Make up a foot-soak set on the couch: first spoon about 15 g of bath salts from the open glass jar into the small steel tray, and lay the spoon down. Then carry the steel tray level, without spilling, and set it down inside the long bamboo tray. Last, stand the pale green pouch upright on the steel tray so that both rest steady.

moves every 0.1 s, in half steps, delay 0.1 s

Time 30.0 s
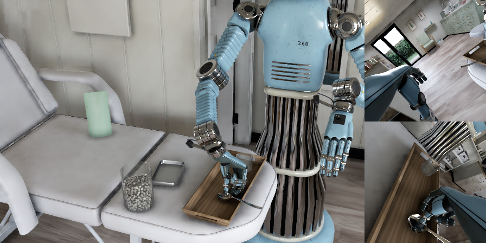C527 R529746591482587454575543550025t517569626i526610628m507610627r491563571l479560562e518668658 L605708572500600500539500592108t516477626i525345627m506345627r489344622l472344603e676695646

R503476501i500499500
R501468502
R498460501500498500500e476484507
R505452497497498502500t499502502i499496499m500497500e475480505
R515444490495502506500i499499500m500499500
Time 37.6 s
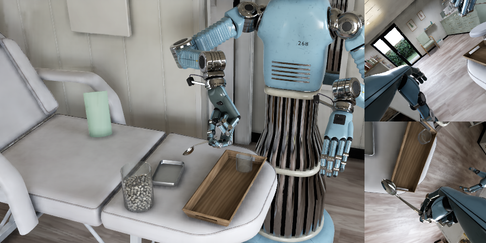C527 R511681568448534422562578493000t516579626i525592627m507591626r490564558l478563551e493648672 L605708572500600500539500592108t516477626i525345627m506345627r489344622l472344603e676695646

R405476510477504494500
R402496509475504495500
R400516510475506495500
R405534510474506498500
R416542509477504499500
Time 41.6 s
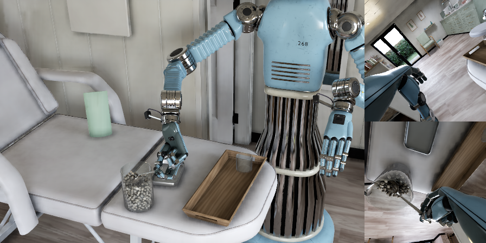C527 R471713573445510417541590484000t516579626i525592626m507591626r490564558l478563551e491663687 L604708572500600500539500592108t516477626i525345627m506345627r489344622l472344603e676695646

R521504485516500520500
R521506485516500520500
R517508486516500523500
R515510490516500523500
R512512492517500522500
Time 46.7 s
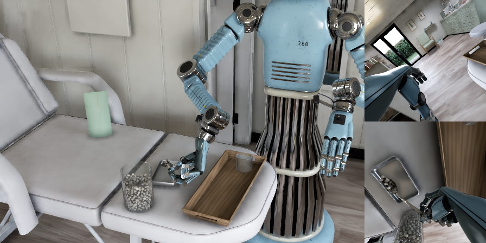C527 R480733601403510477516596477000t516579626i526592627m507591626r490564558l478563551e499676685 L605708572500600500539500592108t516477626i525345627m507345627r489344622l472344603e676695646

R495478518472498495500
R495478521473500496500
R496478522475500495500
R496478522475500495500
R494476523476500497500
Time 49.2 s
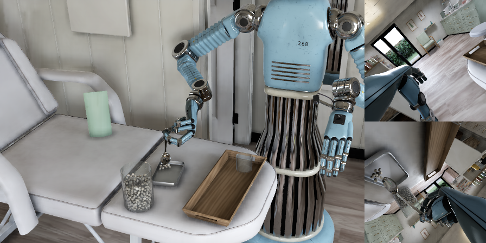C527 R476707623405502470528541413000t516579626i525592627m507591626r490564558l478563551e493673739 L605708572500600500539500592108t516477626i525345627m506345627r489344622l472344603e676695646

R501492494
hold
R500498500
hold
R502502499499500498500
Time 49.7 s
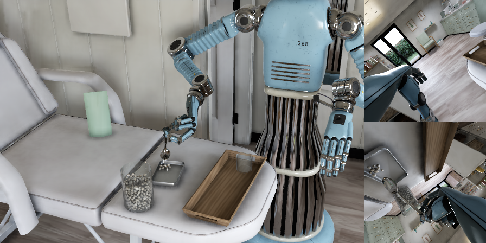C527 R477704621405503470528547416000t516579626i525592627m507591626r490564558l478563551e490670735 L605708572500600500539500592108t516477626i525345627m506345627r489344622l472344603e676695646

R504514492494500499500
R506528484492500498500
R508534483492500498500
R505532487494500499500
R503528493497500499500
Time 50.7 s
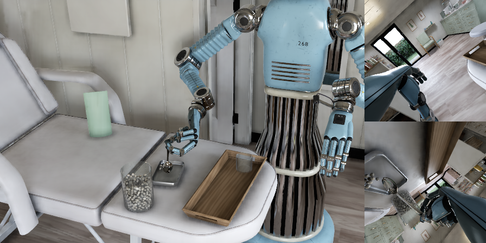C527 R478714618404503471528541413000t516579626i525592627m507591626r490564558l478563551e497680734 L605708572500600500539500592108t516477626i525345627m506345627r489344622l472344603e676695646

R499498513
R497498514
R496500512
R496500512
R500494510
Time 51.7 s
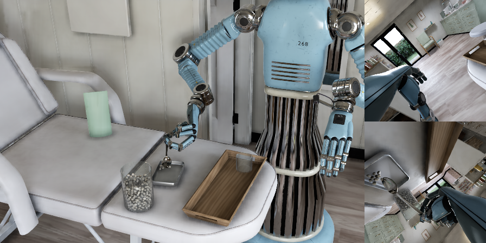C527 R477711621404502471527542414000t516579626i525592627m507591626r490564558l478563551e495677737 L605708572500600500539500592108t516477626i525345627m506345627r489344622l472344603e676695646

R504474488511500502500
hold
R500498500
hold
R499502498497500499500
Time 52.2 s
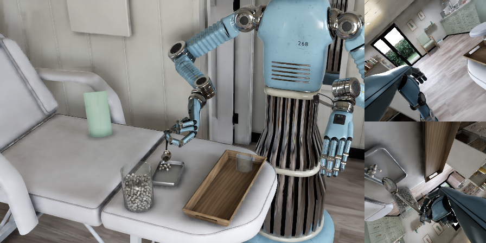C527 R478705618404503471526549417000t516579626i525592627m507591626r490564558l478563551e490672731 L605708572500600500539500592108t516477626i525345627m506345627r489344622l472344603e676695646

R498518494491498497500
R499534491488498496500
R500536493489500498500
R501532497
R502528499497500499500
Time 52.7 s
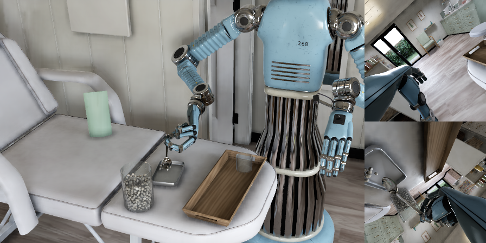C527 R477711617404503471528542414000t516579626i525592627m507591626r490564558l478563551e495678733 L605708572500600500539500592108t516477626i525345627m506345627r489344622l472344603e676695646

R501524502
R501516502
hold
R499504506e495494503
R498502511
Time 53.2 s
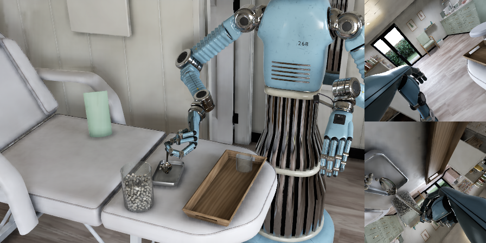C527 R478716616404502471528541413000t515579626i525592627m507591626r490564558l478563551e498682733 L605708572500600500539500592108t516477626i525345627m506345627r489344622l472344603e676695646

R499500513
R500500514
R499500516
R499500516i499494497m499493497
R500500514
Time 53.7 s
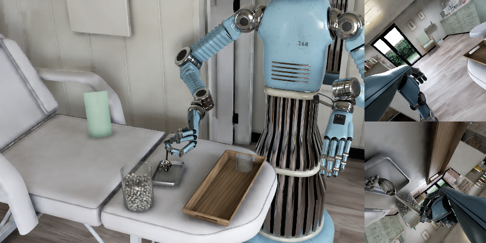C527 R477716620404502471528541413000t515579626i525592627m507591627r490564558l478563551e497680736 L605708572500600500539500592108t516477626i525345627m506345627r489344622l472344603e676695646

R500502514
R500500510
R499498506
R500494500
R501486494
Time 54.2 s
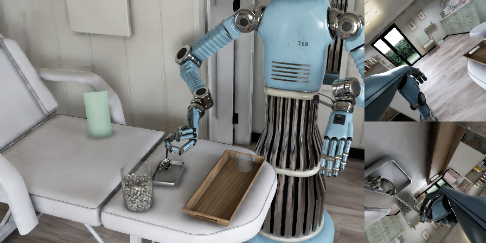C527 R477716623404502470528541413000t515579626i526592626m506591626r490564558l478563551e497679739 L605708572500600500539500592108t516477626i525345627m507345627r489344622l472344603e676695646

R502476489503500501500
R501466484506500501500
R502458479509500503500
R504454478512500504500
R503470486509500503500
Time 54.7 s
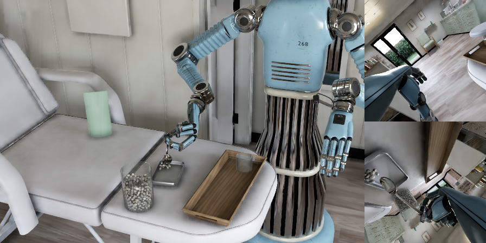C527 R478709619404503471527545415000t516579626i526592626m506591626r490564558l478563551e493675734 L605708572500600500539500592108t516477626i525345627m507345627r489344622l472344603e676695646

hold
hold
hold
R485498517507482493500
R470498535513462487500
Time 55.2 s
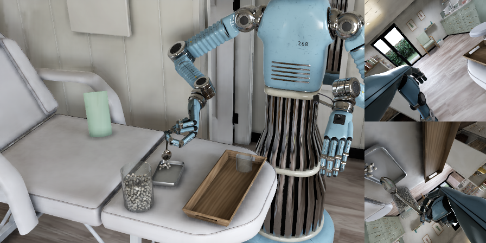C527 R478705618404503471527549417000t516579626i526592626m506591626r490564558l478563551e490672731 L605708572500600500539500592108t516477626i525345627m506345627r489344622l472344603e676695646

R465498544516456484500
R465500541517456486500
R470498535516462489500
R474498530514468493500
R473498528513472494500
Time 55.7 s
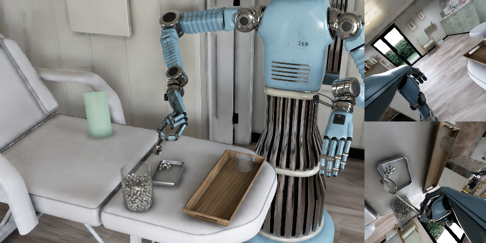C527 R471706626422519440560554440000t516579626i526592626m506591626r490564558l478563551e481639739 L605708572500600500539500592108t516477626i525345627m507345627r489344622l472344603e676695646

R473498528514472495500
R473500528514474495500e497440468
R474502530515474497500e499468481
R473506535518468498500e498488482
R469508540523460499500e498496482
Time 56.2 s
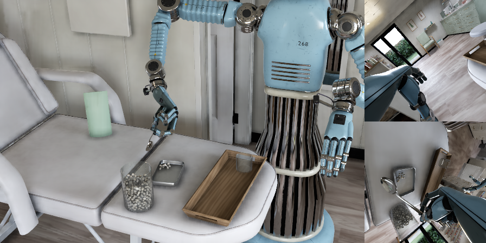C527 R465707632441530425575556464000t516579626i526592626m506591626r490564558l478563551e480621732 L605708572500600500538500592108t516477626i525345627m506345627r489344622l472344603e676695646

R468512541526458502500
R468514541524458503500
R468512539523458506500
R468514539523458509500
R471516539521456510500
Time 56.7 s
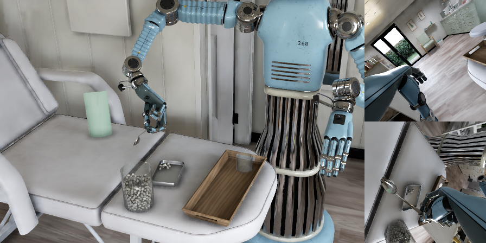C527 R459710643472546416580560507000t516579626i526592626m506591626r490564558l478563551e479623726 L605708572500600500539500592108t516477626i525345627m507345627r489344622l472344603e676695646

R471516539520456511500
R473516538517458515500
R476520539517458518500
R476522539515458519500
R476522539514456520500
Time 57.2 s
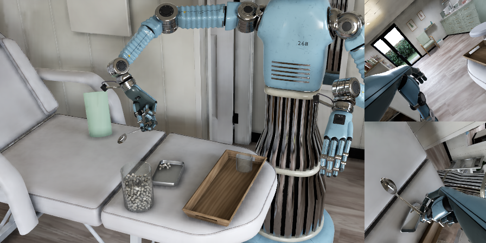C527 R453715654501559420561563547000t516579626i526592626m506591626r490564558l478563551e478629716 L605708572500600500539500592108t516477626i525345627m507345627r489344622l472344603e676695646

R478524539512456521500
R478524539510456522500
R481526540507456522500
R482528541506458523500
R483530543501458523500
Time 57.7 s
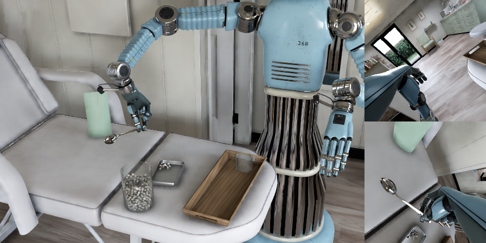C527 R447722666520569430524566572000t516579626i526592626m506591626r490564558l478563551e478629714 L605708572500600500539500592108t516477626i525345627m507345627r489344622l472344603e676695646

R483528543499458523500
R483530543499458523500t503512495
R484532545496458522500
R487534541495462521500e504488527 Le502500499
R490538536494468516500e502494518
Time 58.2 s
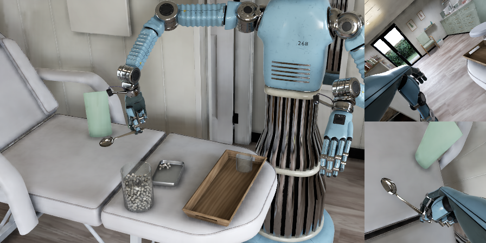C527 R443731678531574440480567572000t516579626i526592626m506591626r490564558l478563551e478627722 L605708572500600500539500592108t516477626i525345627m506345627r489344622l472344603e676695646

R495542521495480511500
R498546511499492506500
R501542504499498503500
R500536500
R500528500
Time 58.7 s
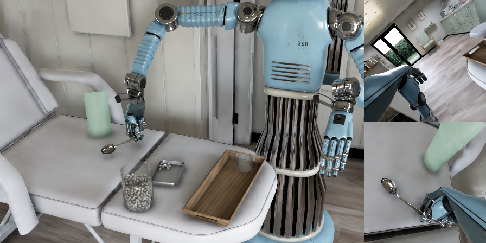C527 R442743683535575443462566565000t517579626i526592626m506591626r490564558l478563551e478630723 L605708572500600500539500592108t516477626i525345627m507345627r489344622l472344603e676695646

R500520500
R500510500
R500502500
hold
hold
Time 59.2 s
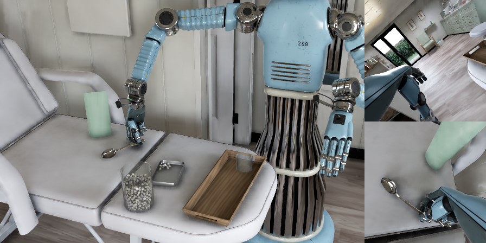C527 R442748683535575443462566565000t517579626i526592626m506591626r490564558l478563551e478633721 L605708572500600500539500592108t516477626i525345627m507345627r489344622l472344603e676695646

R500498500t501511496i498493498m500494498
R500496500t501504498i499497499m500497499
R501496497t500500501i500501500m500501500
R501496497t500498500i500503500m499503500
R500496500t500497500i500505500m500505500
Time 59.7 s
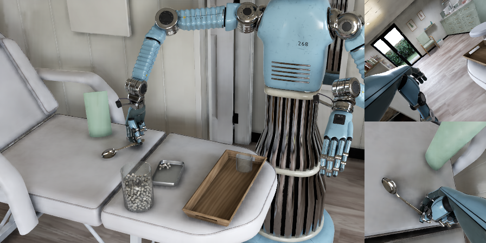C527 R442747683534575443462566565000t516578627i526594627m507592627r490564558l478563551e478633721 L605708572500600500539500592108t516477626i525345627m506345627r489344622l472344603e676695646

R498496504t500490500i501514500m500516500r500501504l501498503
R495496511t500488501i499516500m500516501r500499505l501499504
R491496516r500497506l502499507
R491496518t500497501i499504500m500508501r500499507l501500503
R491490518t499500500m501506501r500500506l501500502
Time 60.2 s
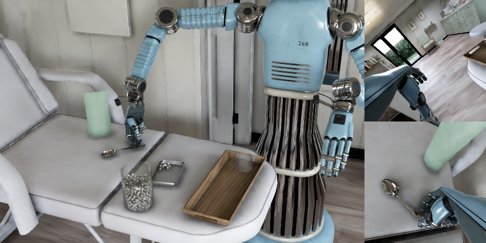C527 R441746685534575443462566565027t516566627i525611627m506608627r490562564l479561557e478632722 L605708572500600500539500592108t516477626i525345627m507345627r489344622l472344603e676695646

R491478516t500504499m501505500r500501505l501500502
R493466512t500503498i500499500m500501500r500500503
R497456507501498502500m500498500r500501503l500500502
R499452503l500500502
R500468500l501500502
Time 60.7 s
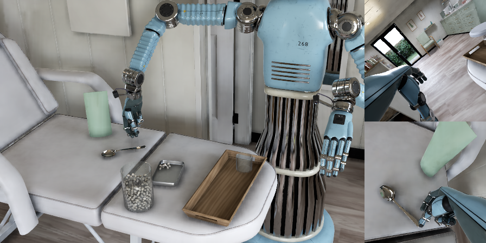C527 R439738688534575444461566565027t516568627i526610627m507612627r491563571l479561560e478627727 L605708572500600500539500592108t516477626i525345627m506345627r489344622l472344603e676695646

hold
Rl501500501
R500500500
R504498492501498502500t500501499
R519494453513482508500i500499501m500499500
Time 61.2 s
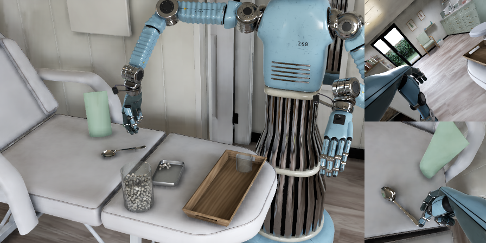C527 R439735688534576444461565565026t516568627i526610627m507611627r491563572l479561562e479625728 L605708572500600500539500592108t516477626i525345627m506345627r489344622l472344603e676695646

R535490410523466516500
R543488386525460522500i500499500
R543490383525458526500
R546494386524458527500e504524400
R547500385520458530500
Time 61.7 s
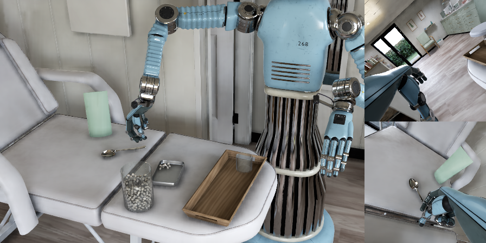C527 R448733664533590473431543558024t516569626i526609627m507610627r491563572l479561562e478628713 L605708572500600500538500592108t516477626i525345627m507345627r489344622l472344603e676695646

R549504384517458532500
R550508388516458530500
R549512391513458533500
R548514400510460532500
R530510438504476519500
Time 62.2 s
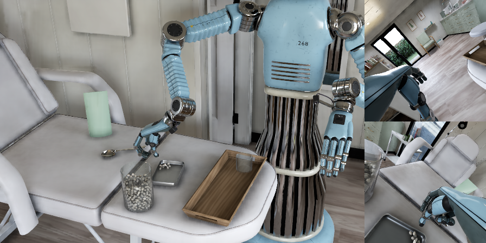C527 R460736635511599497405511530024t516569626i526609627m507610627r491563572l479561562e484637685 L605708572500600500539500592108t516477626i525345627m506345627r489344622l472344603e676695646

R511504480500492507500
hold
R499502503
R500504500 L502500499
R502520503
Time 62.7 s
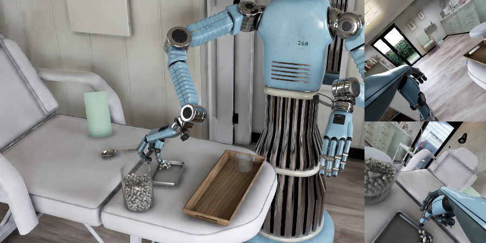C527 R462737630505600499403505523024t516569626i526609627m507610627r491563572l479561562e488641678 L605708572500600500539500592108t516477626i525345627m507345627r489344622l472344603e676695646

R505538507502502499500
R505542507
R504534502
R501528502
R500526500
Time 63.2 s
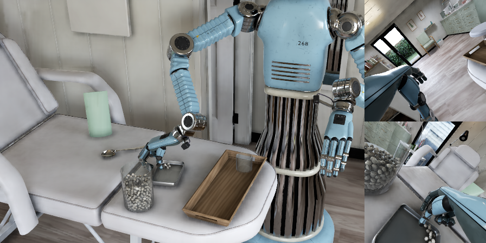C527 R463746631506600499403506524024t516569626i526609627m507610627r491563572l479561562e490647677 L605708572500600500539500592108t516477626i525345627m506345627r489344622l472344603e676694646

R501518502
R500510500
hold
hold
Rt500500502i500495500m500495500
Rt500502501
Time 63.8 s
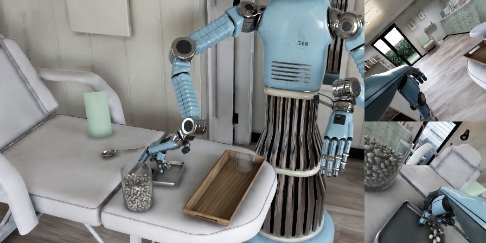C527 R463750631505600499403505524024t516569626i526609627m507610627r491563572l479561562e491650676 L605708572500600500539500592108t516477626i525345627m507345627r489344622l472344603e676694646

Rt500504500i500495500m500495500
Ri500495500m500495500
Ri500495500m500495500
Rt500501500i500495500m500495500
Rt500500499i500495500m500495500
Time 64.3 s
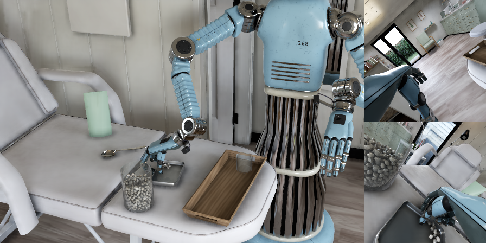C527 R463749631505600499403505524010t516574627i526601627m507601627r491563572l479561562e491650676 L605708572500600500539500592108t516477626i525345627m506345627r489344622l472344603e676694646

Rt500505499i500495500m500494500
Ri500495500m500495500
hold
Rt500501499m500498499
Rt500506497i498496498m499495497r500500497l501500498
